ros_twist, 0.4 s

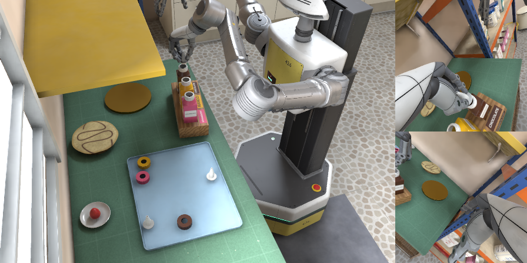R 407 -419 1064, 0 0 -100, 100 0 0, 104, tips 9 -10 133, 25 112 135, 7 113 135, -11 113 131. L 492 -136 1030, 0 0 -100, -68 73 0, 10, tips 16 -34 134, 25 -60 136, 7 -61 135, -11 -55 132. Base. Camera 960 938 1815, -31 -63 -71, -90 44 0

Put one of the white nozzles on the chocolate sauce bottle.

right_twist: {linear: {x: 0.000, y: 0.000, z: 0.000}, angular: {x: 0.00, y: 0.00, z: 0.00}}
right_gripper: {position: 0.104}
right_thumb: {thumb_x: 0.000, thumb_y: 0.000, thumb_z: 0.000}
right_index: {index_x: 0.000, index_y: 0.000, index_z: 0.000}
right_middle: {middle_x: 0.000, middle_y: 0.000, middle_z: 0.000}
right_ring: {ring_x: 0.000, ring_y: 0.000, ring_z: 0.000}
left_twist: {linear: {x: 0.007, y: -0.002, z: -0.021}, angular: {x: -0.01, y: -0.02, z: 0.00}}
left_gripper: {position: 0.000}
left_thumb: {thumb_x: 0.000, thumb_y: 0.000, thumb_z: 0.000}
left_index: {index_x: 0.000, index_y: 0.000, index_z: 0.000}
left_middle: {middle_x: 0.000, middle_y: 0.000, middle_z: 0.000}
left_ring: {ring_x: 0.000, ring_y: 0.000, ring_z: 0.000}
cmd_vel: {linear: {x: 0.000, y: 0.000}, angular: {z: 0.000}}
